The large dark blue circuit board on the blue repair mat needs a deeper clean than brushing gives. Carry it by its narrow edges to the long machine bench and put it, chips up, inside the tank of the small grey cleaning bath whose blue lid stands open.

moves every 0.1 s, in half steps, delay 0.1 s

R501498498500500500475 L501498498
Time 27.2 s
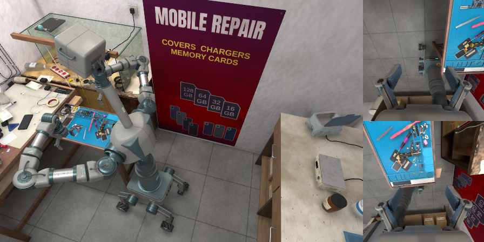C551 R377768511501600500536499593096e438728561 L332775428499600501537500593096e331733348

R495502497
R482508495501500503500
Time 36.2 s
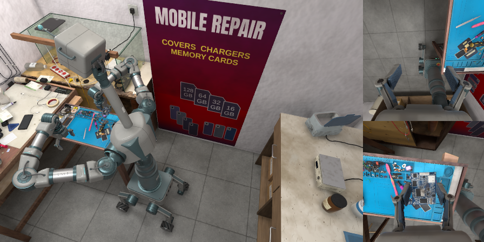C551 R370794512503597524599500485059e421729557 L332775428499600501537500593096e331733348

R531496501498520499500
R514496500501510498500
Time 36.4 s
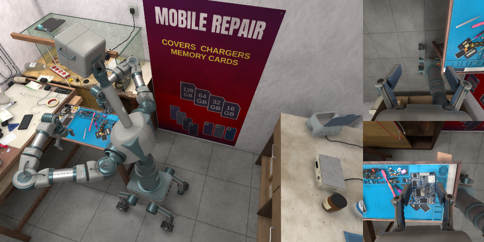C551 R375794512506597523597500476059e424729558 L332775428499600501537500593096e331733348

hold
hold
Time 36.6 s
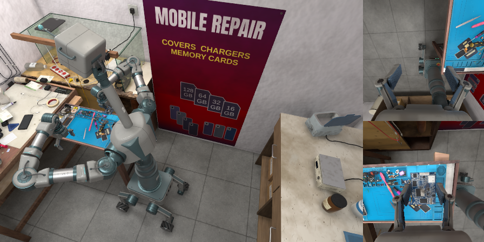C551 R376794512507597524596500473059e425729558 L332775428499600500537500593096e331733348

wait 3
R502498497
hold
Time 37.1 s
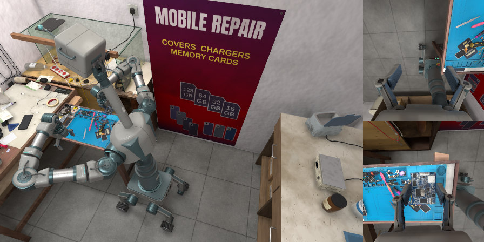C551 R376794512507597524596500473059e425729558 L332775428499600500537500593096e331733348

R501498498
hold
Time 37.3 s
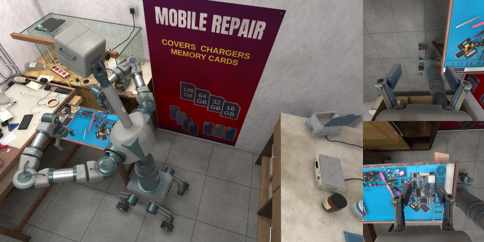C551 R376794512507597524596500473059e425729558 L332775428499600500537500593096e331733348

hold
R501496498
R501488498 L503488499e494512506
R503476499e498510506 L504476498e493512507
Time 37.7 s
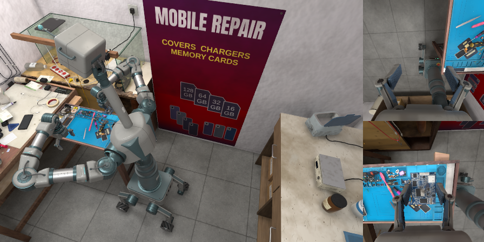C551 R375794512507597524596500473059e425729558 L332775428499600500537500593096e331733348

R504464498e497514508 L504464498501500503500e494500508
R504456498499502502500e499502504 L503454499e499492509
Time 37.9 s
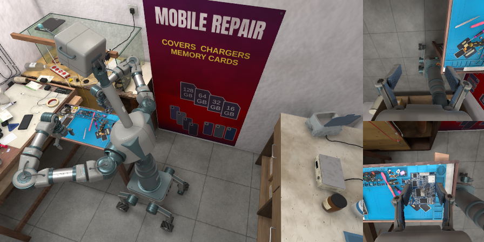C551 R375791512507597524596500473059e425729559 L332773428499600501537500593096e330734348

R503446499e499490502 L501446498e499486512
R503448499e498484499 L501448498e502478508
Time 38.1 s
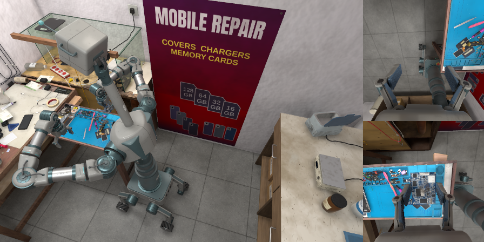C551 R376787512506597523596500473059e425729559 L332768428498600501537500593096e330733349

R503452499e498478496 L503452499e504474508
R501452498e498474496 L503454499e504472508
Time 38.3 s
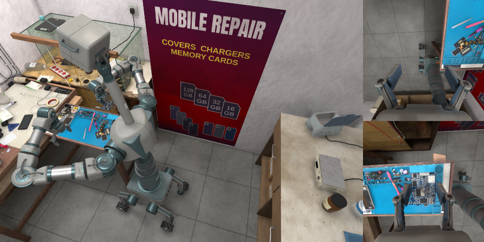C551 R376781512506597523596501472059e426727559 L332762428498600501537500593096e330730350

R501454498e498474496 L503456499e504470505
R501454498e498474496 L501454498e504470505
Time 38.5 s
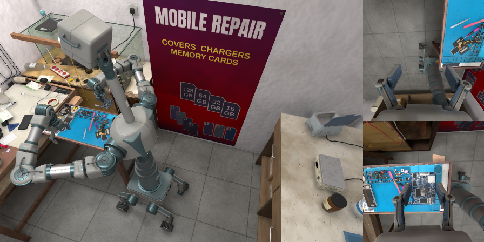C551 R376776512506597523596501473059e426724559 L332757428499600501537500593096e331727351

R503456499e498472496 L501454498e504470505
R503454499e498472496 L501454498e504470505
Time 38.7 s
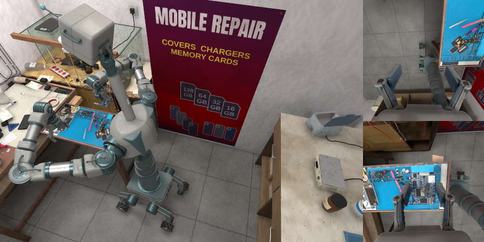C551 R376771512506597523596501472059e426721559 L332752428499600501537500593096e331723351

R501454498e496474495 L501454498e503470507
R501456498e496476495 L501456498e504472508
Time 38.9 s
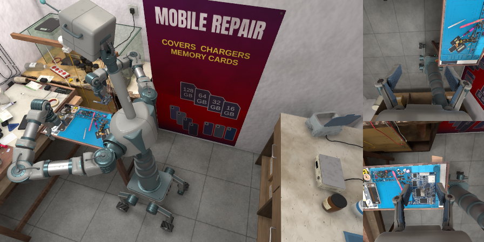C551 R376766512506597523596501472059e426718558 L332747428499600501537500593096e332719351

R501462498501500498500e495478497 L500462500e503474507
R501462498e495478497 L500462500e503474507
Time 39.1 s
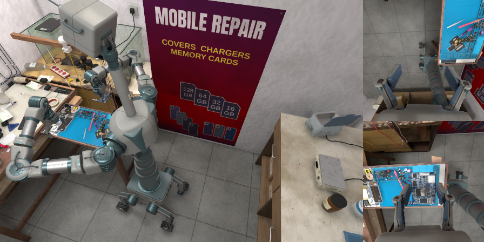C551 R376761512506597523596501472059e426715558 L332742428499600501537500593096e332716352

R501460498e495482497 L501460498e503476507
R503466499e497490498 L502468497e503482507
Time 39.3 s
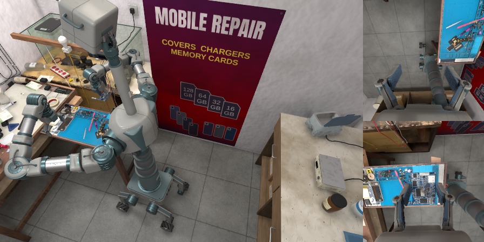C551 R375757512507597524596500473059e426712558 L332738428499600501537500593096e333713352

R501478498e497496498 L503478499e500490507
R501490498e494506498 Le500502507
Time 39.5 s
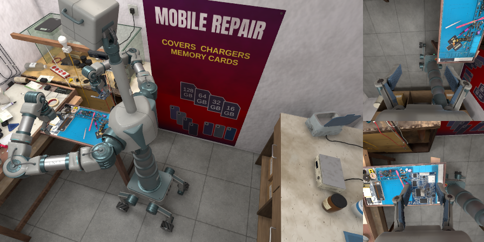C551 R376754512507597524596500473059e426711557 L332735428499600501537500593096e333711353

L501498498
hold
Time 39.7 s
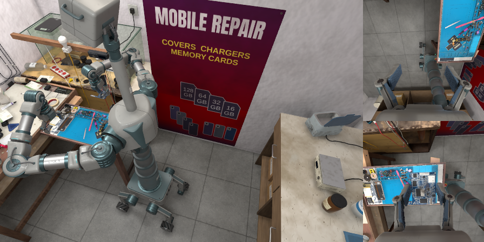C551 R376753512507597524596500473059e426711557 L332734428499600501537500593096e333710353

hold
hold
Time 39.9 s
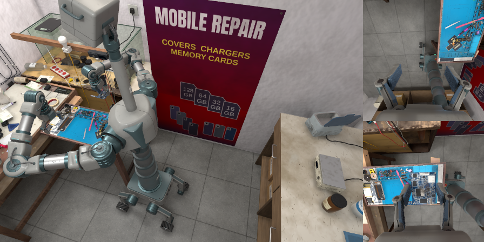C551 R375753512507597524596500473059e426712557 L332734428499600501537500593096e333711353

hold
B497497494
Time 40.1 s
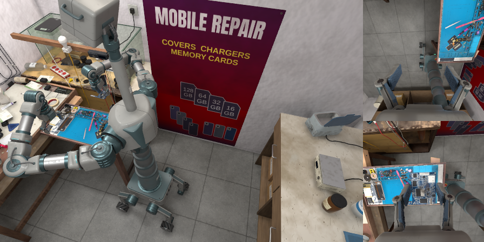C551 R375753512507597524596500473059e426712557 L332734428499600501537500593096e333711353

B492492483
L506494502498500499500 B486486471
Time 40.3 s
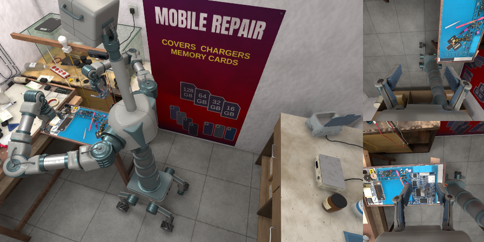C551 R376753512507597524596500472059e427712558 L332734428499600501537500593096e333711354

B480481460
B475476450
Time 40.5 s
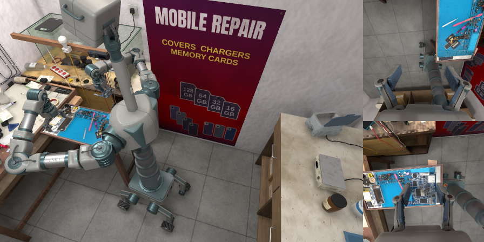C551 R383753516508597524595500468059e436712560 L335735433500600501541499591096e334711361

B470472441
B467470434
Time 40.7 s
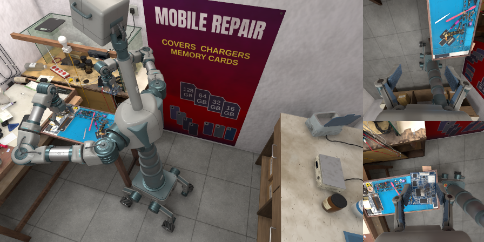C551 R398753523510597523592500461059e454712563 L344734445500600500548500588096e336710373

L506496499502500501500 B464469429
B462467425
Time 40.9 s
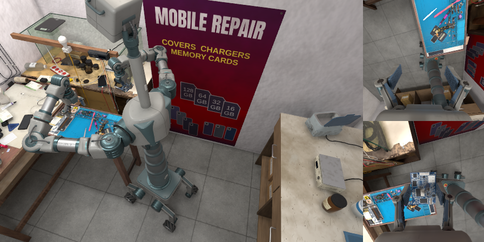C551 R418753532512597521588500452059e478712565 L356734460500600500556500583096e341710388

B461466423
B461467424
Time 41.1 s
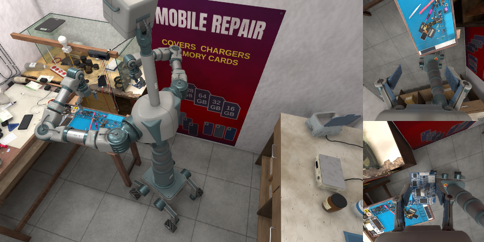C551 R441753538514597520582500442059e504712564 L372734473500600501565500576096e348711403

B462468426
B465469431
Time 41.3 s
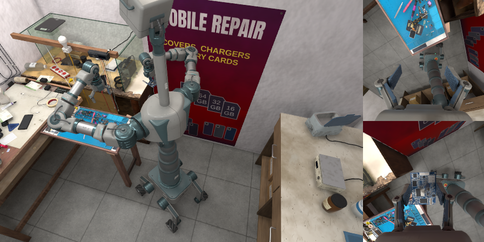C551 R466753542516597518574500433059e530712560 L389734485500600501574500567096e357711418

B468471437
B472475444
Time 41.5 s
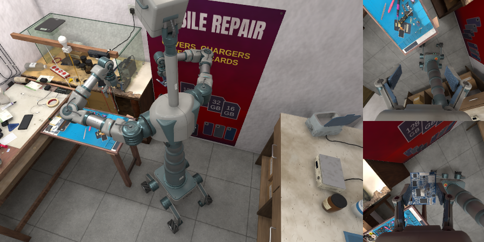C551 R489753543518597516567500425059e554712554 L407734495499600501581500559096e367711431

B477479453
B483484464
